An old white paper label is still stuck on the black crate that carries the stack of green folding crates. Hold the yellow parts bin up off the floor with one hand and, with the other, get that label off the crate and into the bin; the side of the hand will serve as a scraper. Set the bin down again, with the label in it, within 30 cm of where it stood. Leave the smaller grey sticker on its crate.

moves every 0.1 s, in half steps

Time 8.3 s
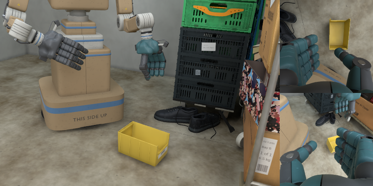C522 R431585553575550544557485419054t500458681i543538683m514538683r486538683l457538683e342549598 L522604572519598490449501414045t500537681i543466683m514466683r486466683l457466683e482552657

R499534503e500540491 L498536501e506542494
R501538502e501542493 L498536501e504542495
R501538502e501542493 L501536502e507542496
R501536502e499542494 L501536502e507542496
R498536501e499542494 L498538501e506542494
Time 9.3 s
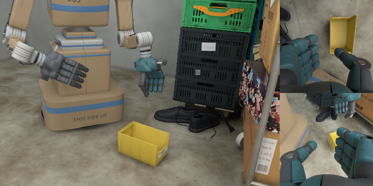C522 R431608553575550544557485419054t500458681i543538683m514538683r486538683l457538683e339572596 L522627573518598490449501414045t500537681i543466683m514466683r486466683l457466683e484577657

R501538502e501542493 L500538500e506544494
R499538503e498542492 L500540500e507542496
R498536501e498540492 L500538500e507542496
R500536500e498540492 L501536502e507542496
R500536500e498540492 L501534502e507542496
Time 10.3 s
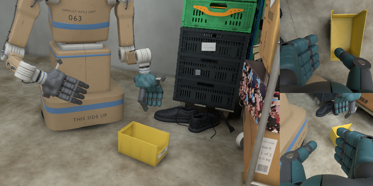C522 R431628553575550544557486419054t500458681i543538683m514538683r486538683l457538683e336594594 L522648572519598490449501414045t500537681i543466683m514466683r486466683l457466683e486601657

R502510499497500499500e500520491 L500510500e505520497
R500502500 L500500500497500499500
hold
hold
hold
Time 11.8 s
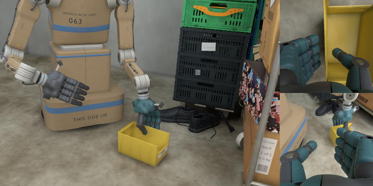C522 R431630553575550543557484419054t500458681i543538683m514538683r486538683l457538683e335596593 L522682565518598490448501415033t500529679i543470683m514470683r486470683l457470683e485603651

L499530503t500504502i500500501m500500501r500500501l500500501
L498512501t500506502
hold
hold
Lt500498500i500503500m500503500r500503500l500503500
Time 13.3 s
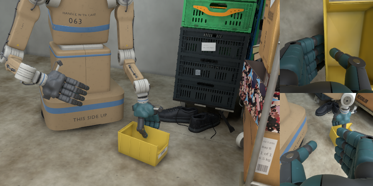C522 R431630553575550543557484419054t500458681i543538683m514538683r486538683l457538683e335596593 L522687566518598489448500415012t500522680i543484684m514484684r486484684l457484684e485603650

Lt500496501i500505500m500505500r500505500l500505500
Lt500496501i500505500m500505500r500505500l500505500
Lt500496500i500505500m500505500r500505500l500505500
Lt500495500i500500499m500505500r500505500l500505500
Lt500494500i500499500
Lt500498500
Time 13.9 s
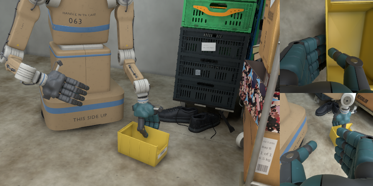C522 R431630553575550543557484419054t500458681i543538683m514538683r486538683l457538683e335596593 L522687566518598489448500415000t500517681i543490684m514490684r486490684l457490684e485603650

Lt500493496i500504498m500504498r500504498l500504498
Lt500485492i500508496m500508496r500508496l500507496
Lt500479488i500511495m500511495r500510495l500510495
Lt500479490i500509496m500509496l500509496
Lt500480490
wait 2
L499494498
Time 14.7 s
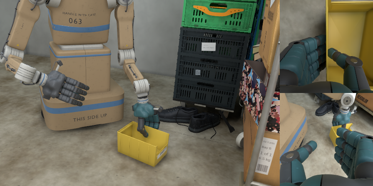C522 R431630553575550543557484419054t500458681i543538683m514538683r486538683l457538683e335596593 L522687566518598489448500415000t500515679i543492683m514492683r486492683l457492683e485603650

hold
hold
hold
L500470500496504502500
L500442500495508503500
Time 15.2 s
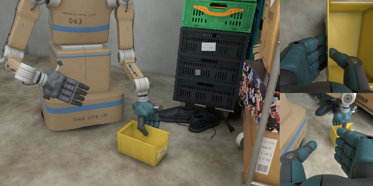C522 R431630553575550543557485419054t500458681i543538683m514538683r486538683l457538683e335596593 L522683565518598488446499416000t500515679i543492683m514492683r486492683l457492683e485603651

L500420500493514504500
L498408501492520507500
L493422499492528507500
L487450498496536505500
L485468497497538504500
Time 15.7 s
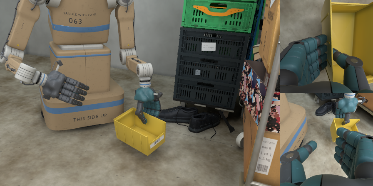C522 R431630553575550543557484419054t500458681i543538683m514538683r486538683l457538683e335596593 L520665565510597480427494432000t500516680i543492683m514492683r486492683l457492683e487603658

L485470494497536504500
L485470497498536505500
L485470497497536506500
L485470497496536505500
L485472497497536504500
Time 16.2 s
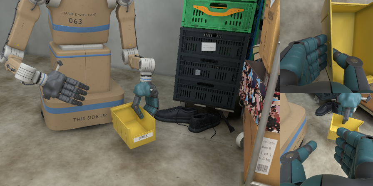C522 R431630553575550543557484419054t500458681i543538683m514538683r486538683l457538683e335596593 L515658564500597477408491462000t500516680i543492683m514492683r486492683l457492683e491603659

L485474497497538504500
L486476496497538504500
L484478495497536504500
L481480494497536504500
L482484496500536504500
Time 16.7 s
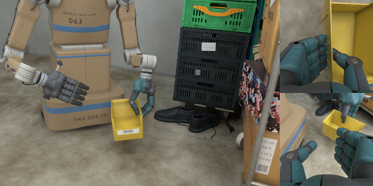C522 R431630553575550543557484419054t500458681i543538683m514538683r486538683l457538683e335596593 L510653563490597478401489497000t500516680i543492683m514492683r486492683l457492683e494602657

L482488496500536504500
L482492496499536503500
L479494495497536504500
L479496495499536503500
L479494495499536503500
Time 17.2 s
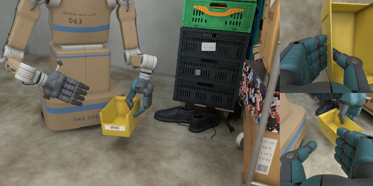C522 R431630553575550543557484419054t500458681i543538683m514538683r486538683l457538683e335596593 L505653561482597483406488531000t500516680i543492683m514492683r486492683l457492683e494602652

L478494494499536503500
L479496495499536503500
L479494495499536503500
L479494495501534502500
L485494497501528502500
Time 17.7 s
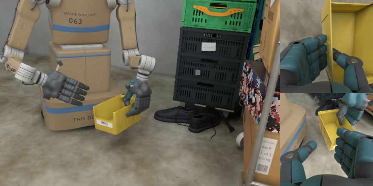C522 R431630553575550543557484419054t500458681i543538683m514538683r486538683l457538683e335596593 L499653560477597490422488561000t500516680i543492683m514492683r486492683l457492683e492602646

L490496499501520502500
L495496498
hold
hold
hold
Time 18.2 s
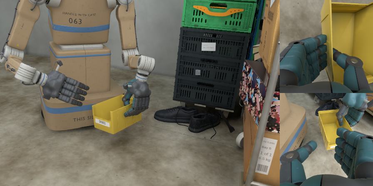C522 R431630553575550543557484419054t500458681i543538683m514538683r486538683l457538683e335596593 L498653560477597491425488566000t500516680i543492683m514492683r486492683l457492683e492602645

Lr500508497l500507498
L499496503
hold
L501496502501502502500
hold
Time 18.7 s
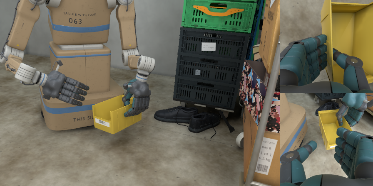C522 R431630553575550543557484419054t500458681i543538683m514538683r486538683l457538683e335596593 L498653560477597492426488566000t500516680i543492683m514492683r486492683l457492683e492602645

hold
hold
R515512510499498498500t500506500i500495500m500495500r500495500l500495500
R529532521497498495500
R544548531496498493500i500495500m500495500r500495500l500495500
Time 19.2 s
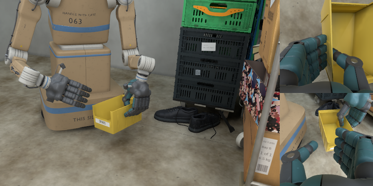C522 R435635556576548544558482420046t500462681i543534683m514534683r486534683l457534683e339598596 L498653560477597492426488566000t500516680i543492683m514492683r486492683l457492683e492602645

R554558537493498492500t500504499i500499500m500499500r500499500l500499500
R565556540494500494500t500510497i500496499m500496499r500496499l500496499
R568550541496500497500t500503499i500499500m500499500r500499500l500499500
R558536532t500507499i500497500m500497500r500497500l500497500
R545524524t500497501i500500501m500500501r500500501l500500501
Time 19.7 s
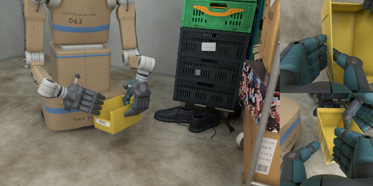C522 R452649566577546543558477422037t500469679i543531683m514531683r486531683l457531683e358604607 L498653560477597492426488566000t500516680i543492683m514492683r486492683l457492683e492602645

R529514516t500497501
R517508511i500501500m500501500r500501500l500501500
R508504507
hold
R500496500
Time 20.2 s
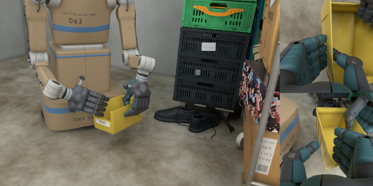C522 R456651569577547543558477422040t500466680i543532683m514532683r486532683l457532683e363604610 L498653560477597492426488566000t500516680i543492683m514492683r486492683l457492683e492602645

hold
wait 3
R497498499
hold
R499496498
R500496500
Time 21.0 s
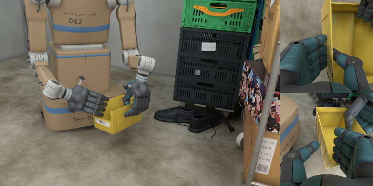C522 R455651568577547543558477421041t500465680i543532683m514532683r486532683l457532683e363604610 L498653560477597492426488566000t500516680i543492683m514492683r486492683l457492683e492602645

hold
Rt500505500i500495500m500495500r500495500l500495500
hold
Ri500495500m500495500r500495500l500495500
Rt500505500i500495500m500495500r500495500l500495500
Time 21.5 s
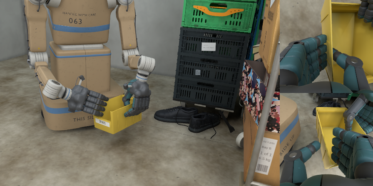C522 R455651568577547543558477422032t500469680i543527683m514527683r486527683l457527683e363604610 L498653560477597492426488566000t500516680i543492683m514492683r486492683l457492683e492602645

Rt500504500i500495500m500495500r500495500l500495500
Rt500504500i500495500m500495500r500495500l500495500
Rt500504500i500495500m500495500r500495500l500495500
Rt500504500i500495500m500495500r500495500l500495500
Rt500504500i500495500m500495500r500495500l500495500
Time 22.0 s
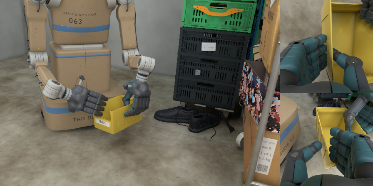C522 R455651568577547543558477422019t500475680i543519683m514519683r486519683l457519683e363604610 L498653560477597492426488566000t500516680i543492683m514492683r486492683l457492683e492602645

Rt500504500i500495500m500495500r500495500l500495500
Rt500504500i500495500m500495500r500495500l500495500
Rt500504500i500495500m500495500r500495500l500495500
Rt500504500i500495500m500495500r500495500l500495500
Rt500504500i500495500m500495500r500495500l500495500
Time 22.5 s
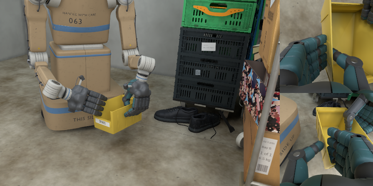C522 R455651568577547543558477422007t500479680i543512683m514512683r486512683l457512683e363604610 L498653560477597492426488566000t500516680i543492683m514492683r486492683l457492683e492602645

Rt500504500i500495500m500495500r500495500l500495500
Rt500500501i500501500m500501500r500501500l500501500
Rt500505498i500500499m500500499r500500499l500500499
Rt500512495i500497498m500497498r500497498l500497498
Rt500520491i500492497m500492497r500492497l500492497
Rt500519491i500492497m500492497r500492497l500492497
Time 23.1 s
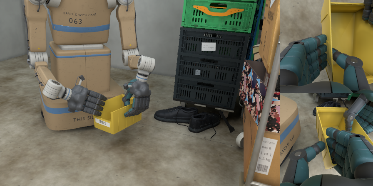C522 R455651568577547543558477422000t500484679i543509682m514509682r486509682l457509682e363604610 L498653560477597492426488566000t500516680i543492683m514492683r486492683l457492683e492602645

Rt500518491i500492497m500492497r500492497l500492497
hold
Rt500517492
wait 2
L499496503498502501500t500489495i500504498m500504498r500504498l500503499
Lt500501500i500501500m500501500r500501500l500501500
Li500499500m500499500r500499500l500499500
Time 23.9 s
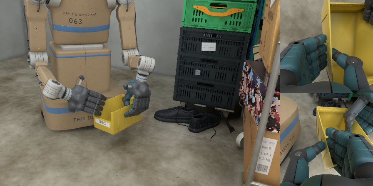C522 R455651568577547543558477422000t500485678i543508682m514508682r486508682l457508682e363604610 L498653560477597492425488566000t500517680i543491683m514491683r486491683l457491683e492602645

Lt500501500i500498500m500498500r500498500l500498500
Lt500501500i500498500m500498500r500498500l500498500
Lt500502500i500497500m500497500r500497500l500497500
Lt500509500i500488500m500489500r500489500l500489500
Lt500517500i500484500m500486500r500486500l500486500
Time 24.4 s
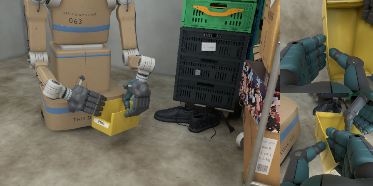C522 R455652568577547543558478422000t500486678i543509683m514509683r486509683l457509683e363604610 L498653560476597492426488566008t500520680i543486684m514486684r486486684l457486684e492602645

Lt500518500i500485500m500486500r500486500l500486500
Lt500512500i500487500m500487500r500487500l500487500
Rt500515494m500491496r500491496 Lt500505500
hold
hold
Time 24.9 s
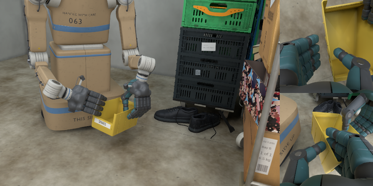C522 R455652568577548543558478422000t500486678i543509683m514509683r486509683l457509683e363604610 L498653560476597492426488566040t500535681i543469684m514469684r486469684l457469684e492602645

hold
hold
hold
hold
hold
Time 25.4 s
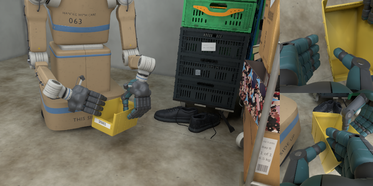C522 R455652568577548543558478422000t500486678i543509683m514509683r486509683l457509683e363604610 L498653560476597492426488566041t500535681i543468684m514468684r486468684l457468684e492602645

L502472504t500499500
L508446507499500498500t500493498i500503499m500503499r500503499l500503499
L525426509501500493500t500497500i500502500m500502500r500502500l500502500
L543426513502500487500t500495499
Rt500514494m500490495l500491496 L568450516504500478500t500488497i500505499m500505499r500505499l500505499
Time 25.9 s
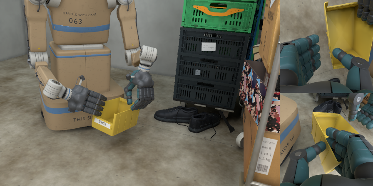C522 R456652568577548543558478422000t500486678i543509683m514509683r486509683l457509683e363604610 L504639562481598491425492566036t500531680i543470683m514470683r486470683l457470683e498601645

L589480518503500469500t500499500i500501500m500501500r500501500l500501500
L598496517503500464500t500493498i500504499m500504499r500504499l500504499
L596498518504500461500t500504502i500500501m500500501r500500501l500500501
L595494519506500460500
L592490523507500462500
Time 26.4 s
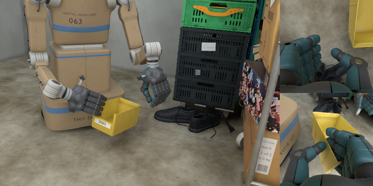C522 R455652568577548543558478422000t500486678i543509683m514509683r486509683l457509683e363604610 L530637567513599495426513566029t500528680i543473683m514473683r486473683l457473683e504599647

L590484528510500463500
Rt500513495r500490496 L589478529511500462500t500502500
L588474532511500462500
L584472534514502463500
L581468536514502463500
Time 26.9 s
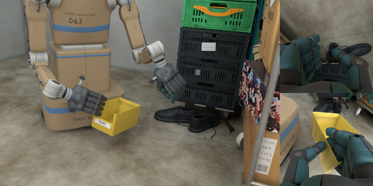C522 R456652568577548543558478422000t500486678i543509683m514509683r486509683l457509683e363604610 L554632575545589504433530568033t500531680i543472684m514472684r486472684l457472684e508598649

L577466538517500464500
L572462541519498464500
L566458542520498466500
L560456545521498468500
L559454546523498467500
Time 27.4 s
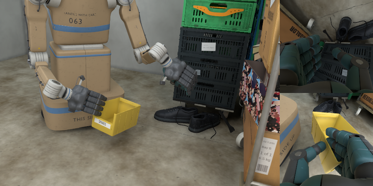C522 R456652568577548543558478422000t500486678i543509683m514509683r486509683l457509683e363604610 L574622586569570519443537573033t500531680i543472684m514472684r486472684l457472684e511597652

L553454544524498469500
L547454545525496471500
Rt500513496m500489495r500490495 L541452546526494472500
L535450545529494473500
L528450544529492473500
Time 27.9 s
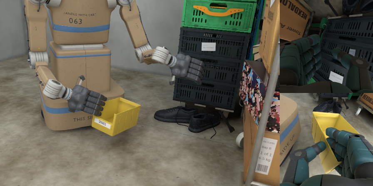C522 R456652568577548543558478422000t500486678i543509683m514509683r486509683l457509683e363604610 L587609599583543535449533580033t500531680i543472684m514472684r486472684l457472684e513597655

L523450542527492474500
L520450541528492476500
L517450541528490476500
L511450537529490478500
L505452534529490478500
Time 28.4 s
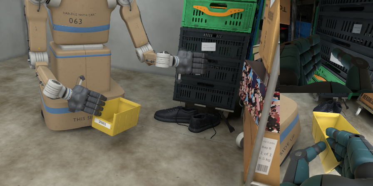C522 R456652568577548543558478422000t500486678i543509683m514509683r486509683l457509683e363604610 L592596610586513550448523582033t500531680i543472684m514472684r486472684l457472684e514596657

L501452531529488478500
L496452530529488478500
L493452529528488480500
L495454528526486481500
L496460522521488484500
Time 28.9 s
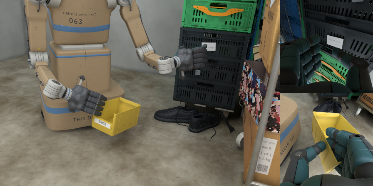C522 R456652568577548543558478422000t500486678i543509683m514509683r486509683l457509683e363604610 L592583619579482559442511581033t500531680i543472684m514472684r486472684l457472684e514596659

Rt500512496m500488494r500489495l500490495 L497472515514494488500
L496484509508498493500
hold
hold
hold
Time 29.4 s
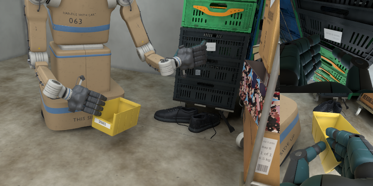C522 R456652568577548543558478422000t500486678i543509683m514509683r486509683l457509683e363604610 L591579621576474560440509580033t500531680i543472684m514472684r486472684l457472684e515596660

L506498519
L515502540
L520502553
L517502552499500498500
L511500537
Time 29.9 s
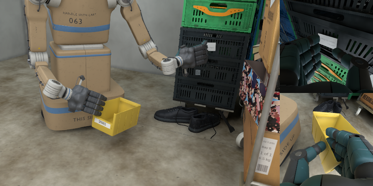C522 R455651568577548543558478422000t500486678i543509683m514509683r486509683l457509683e363604610 L596581632576473560440509580033t500531680i543472684m514472684r486472684l457472684e518594670

L504498520
hold
hold
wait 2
Rt500511497
L498494501
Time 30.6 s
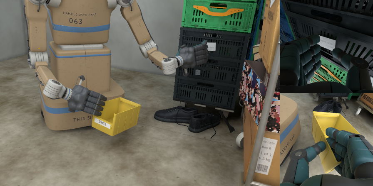C522 R456652568577548543558478422000t500486678i543509683m514509683r486509683l457509683e363604610 L596581633576474560440510580033t500531680i543472684m514472684r486472684l457472684e519593672

hold
hold
hold
L499496503
L501496506
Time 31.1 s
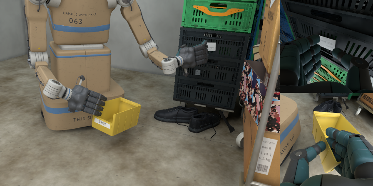C522 R456652568577548543558478422000t500486679i543509683m514509683r486509683l457509683e363604610 L596581634576474560440510580033t500531680i543472684m514472684r486472684l457472684e519593673

L500496509
L500496509
L503494510
Rt500511496m500487493r500489494 L503494510
L501496511
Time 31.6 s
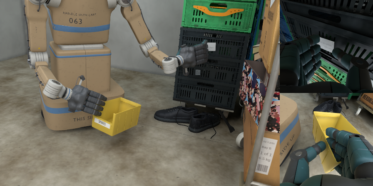C522 R456652568577548543558478422000t500486679i543509683m514509683r486509683l457509683e363604610 L597581636576474560440510580033t500531680i543472684m514472684r486472684l457472684e520592675

L500496509
R500496500500500500500 L498496501
L499496498
hold
R498496501
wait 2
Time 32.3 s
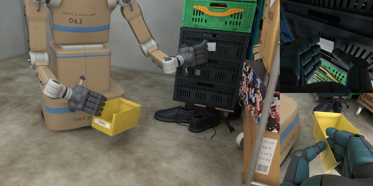C522 R456652568576548543558478422000t500486678i543509683m514509683r486509683l457509683e363604610 L597581636576474560440510580032t500530680i543472684m514472684r486472684l457472684e520592675

L499496503
L500496504
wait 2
L502494504
L504490503
L507488501t500502501
